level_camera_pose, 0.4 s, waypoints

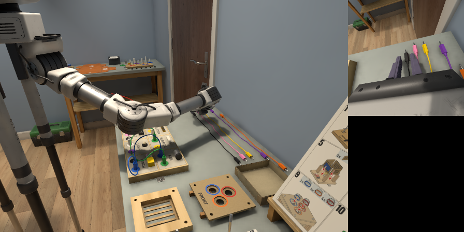R 97 453 1022, -23 62 75, 96 1 29, 23. Base. Camera 1285, -1 43 90, 100 3 0
R524613505477562575596501529023 B500500500

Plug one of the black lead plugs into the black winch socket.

R524615507
